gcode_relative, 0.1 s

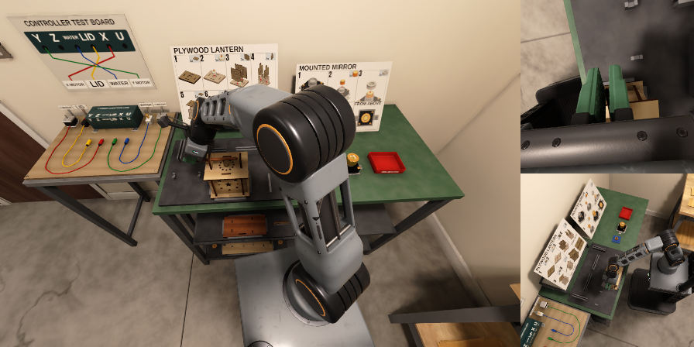R 478 286 189, 7 49 -87, 99 -14 0, 9. Camera 12 152 679, 59 -12 -80, -20 -98 0

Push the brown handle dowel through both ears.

G91 G1 X-0.3 Y-1.0 Z-0.1 A0.0 B0.0 C0.0 S0.4
